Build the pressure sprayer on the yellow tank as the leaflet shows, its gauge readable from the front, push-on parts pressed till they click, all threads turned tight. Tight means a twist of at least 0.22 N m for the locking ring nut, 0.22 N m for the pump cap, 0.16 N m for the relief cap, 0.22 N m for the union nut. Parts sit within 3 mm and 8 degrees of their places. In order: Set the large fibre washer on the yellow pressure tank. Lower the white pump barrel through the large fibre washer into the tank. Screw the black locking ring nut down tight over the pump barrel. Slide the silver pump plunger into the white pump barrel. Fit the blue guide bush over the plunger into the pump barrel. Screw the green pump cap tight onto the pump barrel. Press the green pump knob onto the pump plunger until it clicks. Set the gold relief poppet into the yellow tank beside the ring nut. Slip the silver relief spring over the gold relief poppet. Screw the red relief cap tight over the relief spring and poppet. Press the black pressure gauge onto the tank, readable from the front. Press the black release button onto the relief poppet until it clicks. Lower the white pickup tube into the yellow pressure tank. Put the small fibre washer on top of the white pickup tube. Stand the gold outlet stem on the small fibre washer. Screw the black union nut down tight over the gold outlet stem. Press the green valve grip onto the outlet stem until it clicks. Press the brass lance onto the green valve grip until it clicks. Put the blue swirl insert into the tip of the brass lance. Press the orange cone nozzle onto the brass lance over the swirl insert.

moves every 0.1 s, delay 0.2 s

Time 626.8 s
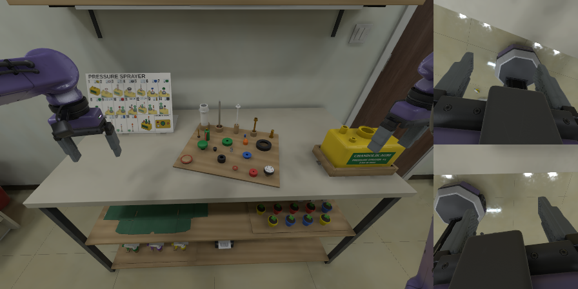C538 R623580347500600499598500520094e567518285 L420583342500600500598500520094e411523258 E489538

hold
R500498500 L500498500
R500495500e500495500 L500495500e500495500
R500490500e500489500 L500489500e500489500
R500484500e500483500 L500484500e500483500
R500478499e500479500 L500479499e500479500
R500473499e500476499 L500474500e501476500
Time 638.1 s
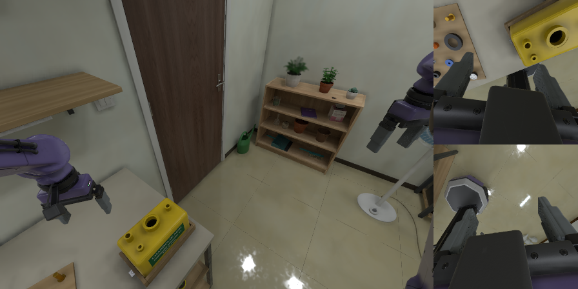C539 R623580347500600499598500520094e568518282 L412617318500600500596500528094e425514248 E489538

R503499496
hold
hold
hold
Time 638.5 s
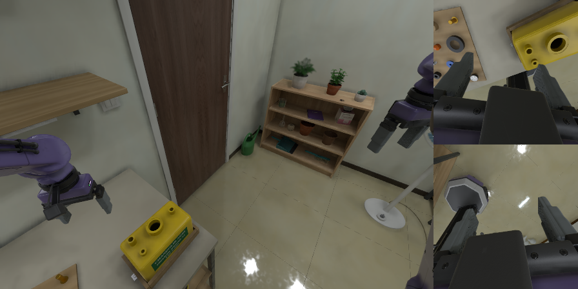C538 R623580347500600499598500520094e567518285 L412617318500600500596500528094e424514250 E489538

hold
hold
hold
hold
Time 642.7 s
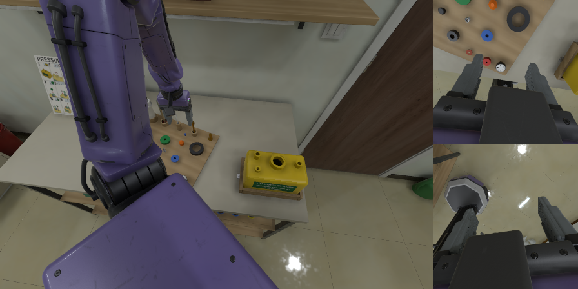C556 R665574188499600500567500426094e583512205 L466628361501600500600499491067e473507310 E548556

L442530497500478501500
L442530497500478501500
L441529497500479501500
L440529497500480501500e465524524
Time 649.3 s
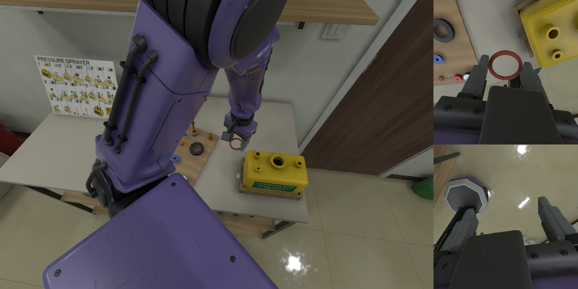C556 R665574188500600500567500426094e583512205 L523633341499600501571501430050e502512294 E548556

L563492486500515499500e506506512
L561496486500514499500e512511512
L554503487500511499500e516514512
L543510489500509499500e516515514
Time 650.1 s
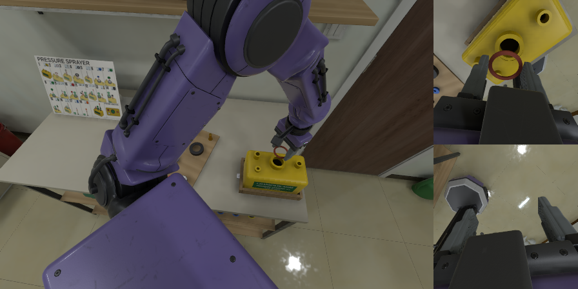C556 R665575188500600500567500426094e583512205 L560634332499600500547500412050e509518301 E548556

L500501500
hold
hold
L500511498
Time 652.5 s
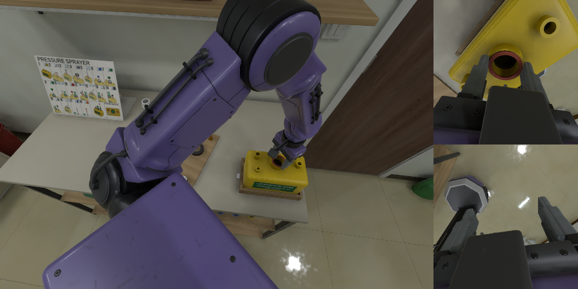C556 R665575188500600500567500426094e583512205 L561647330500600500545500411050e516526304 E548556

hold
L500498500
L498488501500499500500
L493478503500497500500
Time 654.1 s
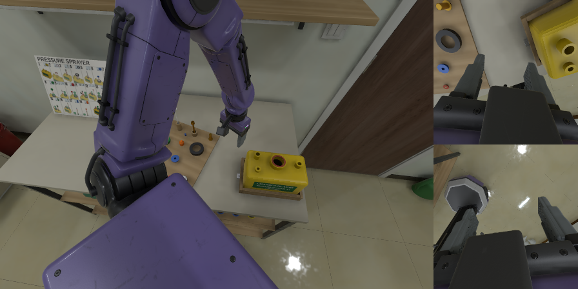C556 R665575188499600500567500426094e583512205 L515639351501600500574499433062e491513313 E548556

L439500530500481501500
L440499531500480501500
L441497532501480501500
L441496534501480501500
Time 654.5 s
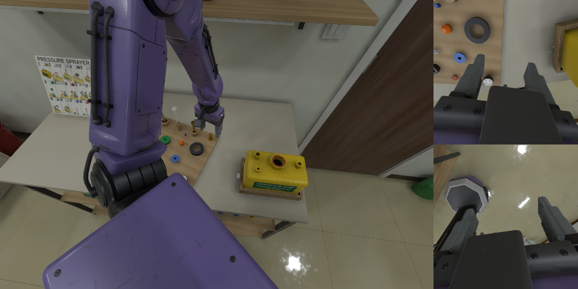C556 R665574188500600500567500426094e583512205 L494640361501600499587499451062e481513319 E548556

L441496534501480501500
L441496535500480501500
L442495536500480501500
L443495538500481501500
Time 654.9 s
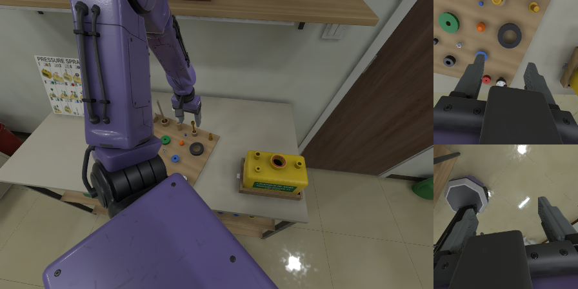C556 R665574188500600500567500426094e583512205 L473639373501600500597499474062e471514324 E548556

L444495539501482501500
L444496539501482500500
L445497540501483500500
L446499541500484501500
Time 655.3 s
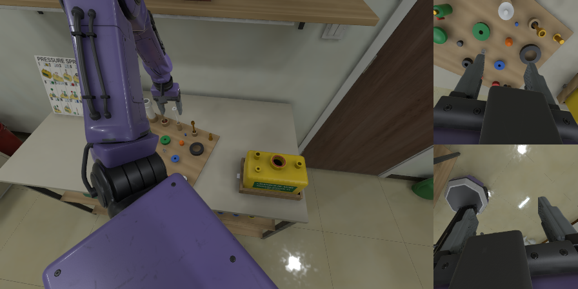C556 R665574188500600500567500426094e583512205 L453637386500600499600500497062e463519330 E548556

L447501542500486501500
L449503543501487501500
L450507544501488500500
L453512543501489500500
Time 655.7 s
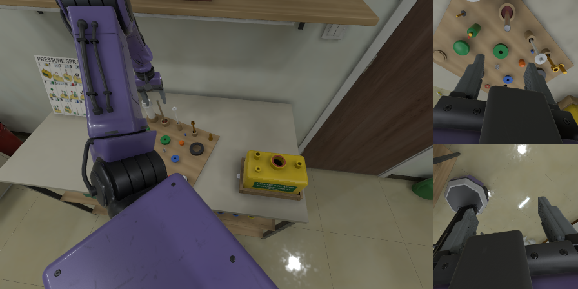C556 R665574188500600500567500426094e583512205 L434637400501600499599500517062e454527338 E548556

L460518537501490500500
L469522529501492501500
L481523519501494501500
L490521511501495501500
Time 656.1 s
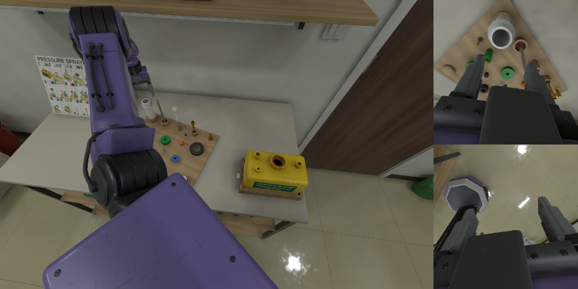C556 R665574188500600500567500426094e583512205 L418641414501600499595499530062e445544346 E548556

L497514505
hold
hold
hold
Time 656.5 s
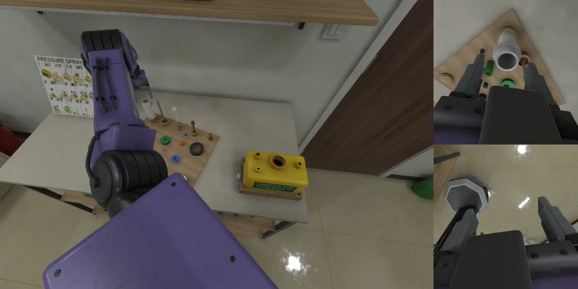C556 R665574188500600500567500426094e583512205 L414648418500600500594500535062e442555349 E548556

L502509500500500500492
L503518500
L502524500
L501522500
L500515500
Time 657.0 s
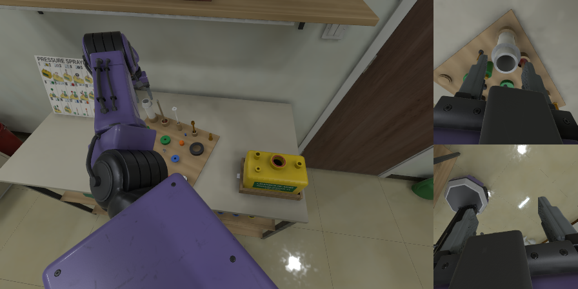C556 R665575188500600500567500426094e583512205 L414651418500600500594500535054e442557349 E548556

hold
hold
hold
hold
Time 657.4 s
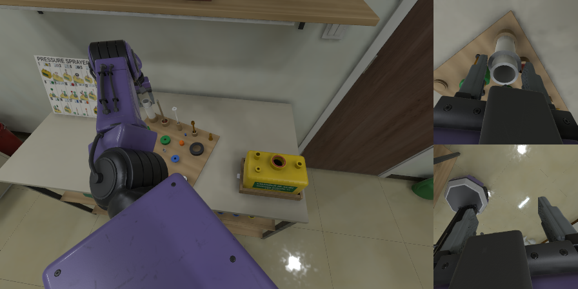C556 R665574188500600499567500426094e583512205 L414657418500600500594500535054e442561350 E548556

L500500499500500500478
hold
hold
hold
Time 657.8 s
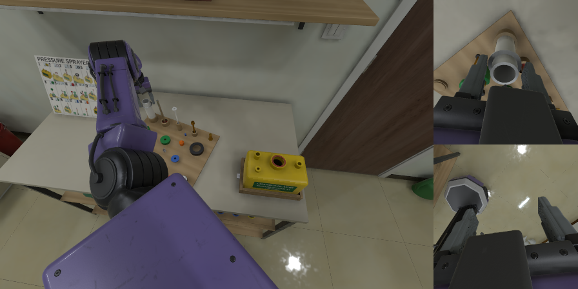C556 R665574188500600500567500426094e583512205 L414657418500600500594500535050e442561350 E548556

L500497500
L500484500
L501469499500501500500
L503458492500503500500
L506455480500506500500
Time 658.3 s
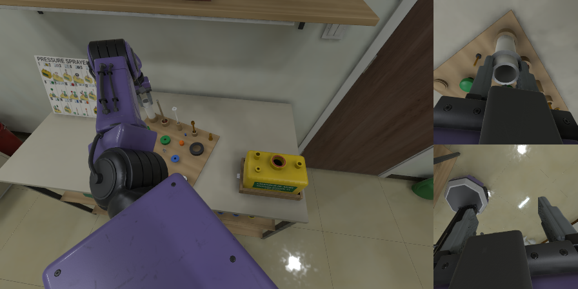C556 R665574188500600499567500426094e583512205 L414656418500600500594500535037e442560350 E548556

L513460465500508500500
L521467453499510500500
L530476447499511500500
L537481447499512500500
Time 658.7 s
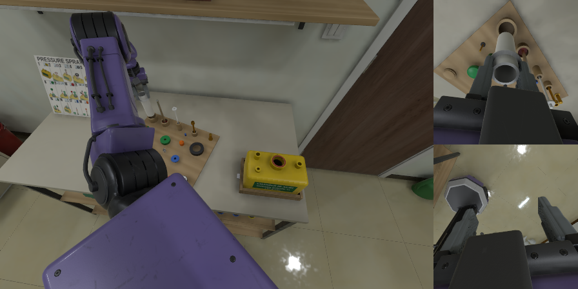C556 R665574188500600499567500426094e583512205 L417641413500600501596500529037e444543345 E548556

L544485451499513500500e528457470
L549486455499514500500e536464473
L554487461499515500500e538470474
L558487465499516500500e534474473
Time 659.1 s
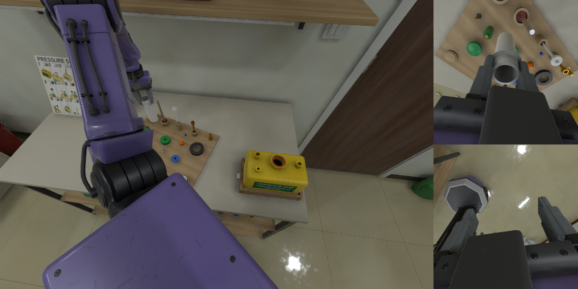C556 R665574188500600499567500426094e583512205 L428633395500600501599500516037e452524335 E548556

L560487470499516500500e529478472
L561487472499517499500e527481472
L562487474499518499500e525484472
L562487475499519499500
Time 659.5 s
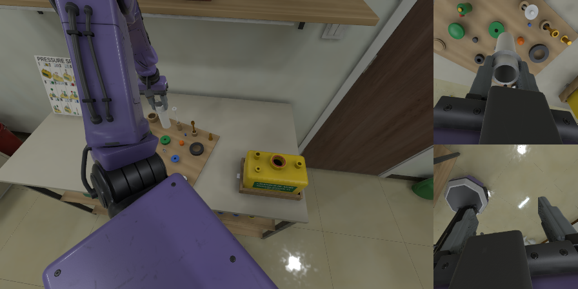C556 R665574188500600499567500426094e583512205 L448629382499600501600501497037e464514325 E548556

L563487477499520500500
L563486477500520500500
L564487477500520500500
L563487477499520500500
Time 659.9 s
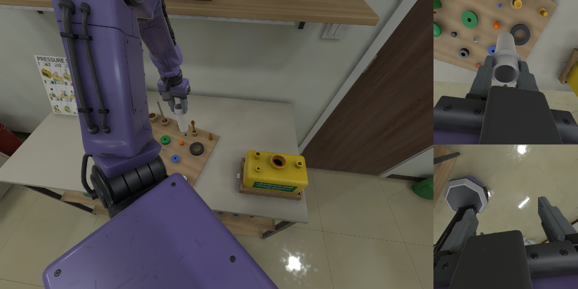C556 R665574188500600499567500426094e583512205 L469624373500600500597500475037e473509314 E548556

L563487477499520500500
L563487477499520499500
L563487476499519499500
L563487476499518499500
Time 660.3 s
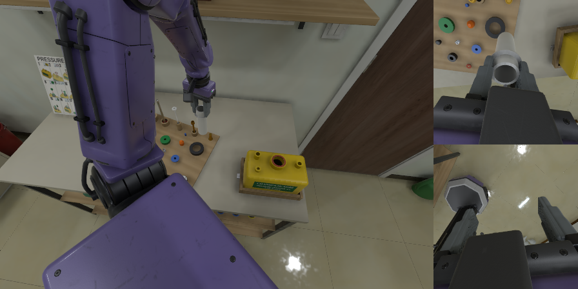C556 R665574188500600499567500426094e583512205 L491619365499600500588501453037e480506305 E548556

L563487474500517500500
L562487473500517500500
L562488470499516500500
L561488469499516499500
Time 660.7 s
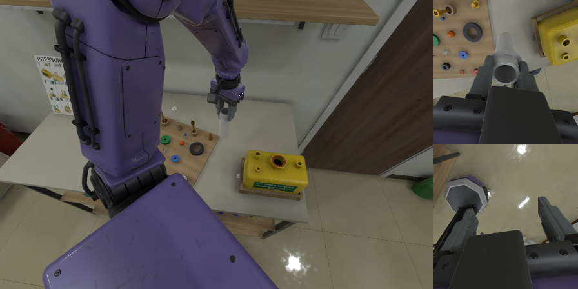C556 R665574188500600499567500426094e583512205 L513614357499600501576501435037e485505298 E548556

L561490468499515499500
L560491467499513499500
L559494466499512500500
L557498465499512500500e516507503
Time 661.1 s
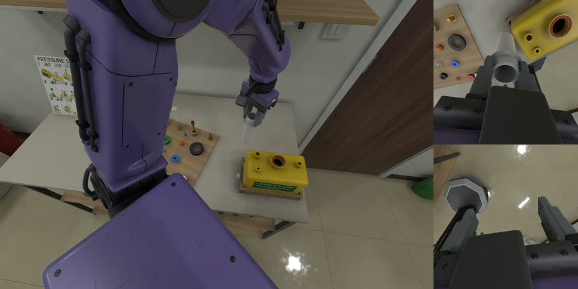C556 R665574188500600499567500426094e583512205 L534609347499600501562501422037e491506293 E548556

L549505468500510499500e513508510
L540511474500508499500e513508511
L526516483499506499500e512509512
L515518490499505499500e509508514
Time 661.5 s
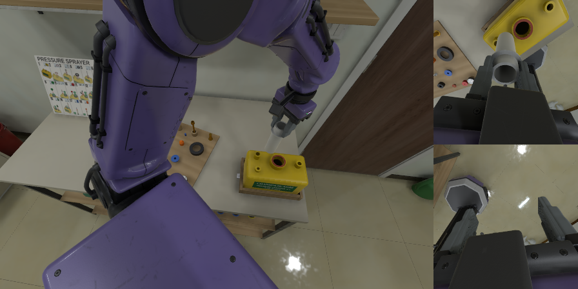C556 R665574188500600500567500426094e583512205 L553608335499600501550501414037e496509293 E548556

L507513495e503505512
Le501502507
L500501499
hold
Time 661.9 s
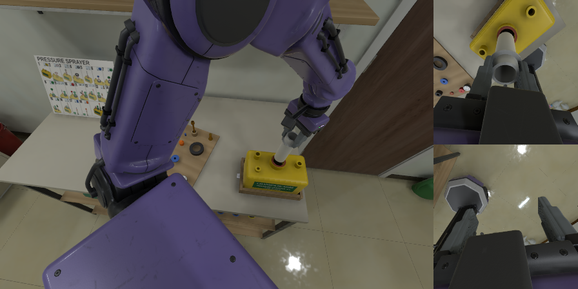C556 R665574188500600499567500426094e583512205 L561614330500600500545500411037e500511297 E548556

hold
L500500500
L500502500
L500504500
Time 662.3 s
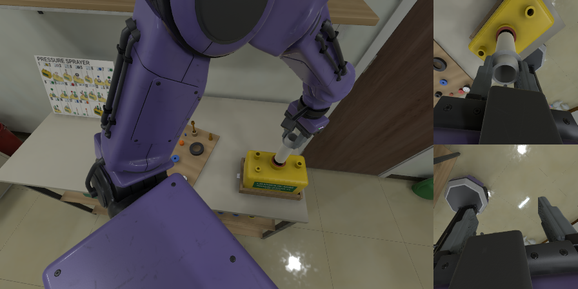C556 R665574188500600500567500426094e583512205 L561614330500600500545500411037e500511297 E548556

L499505500
L499506500
L500506500
L500506500
